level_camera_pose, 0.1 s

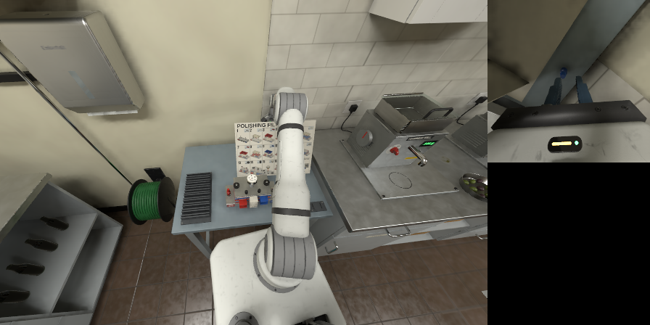R 173 675 786, 0 100 -1, -72 1 70, 26. Base. Camera 1620, 0 77 64, 100 0 0
R543669446500600499428501570026 B500500500

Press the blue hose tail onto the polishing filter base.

R547675446500600500423500564026
